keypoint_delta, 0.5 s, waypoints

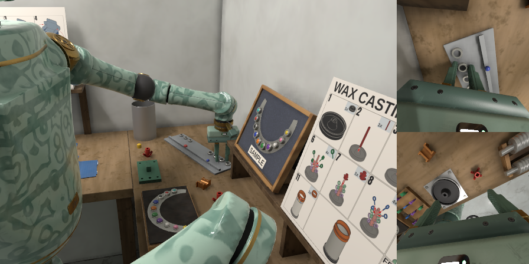R 35 432 252, 0 100 0, -6 0 -100, 110. L 92 552 1051, -1 100 -1, -100 -1 -7, 26. Base. Camera 1394, 0 39 92, 100 -1 0

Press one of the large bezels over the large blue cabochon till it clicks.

R500500500 L500493500527499502475499499 B500500500
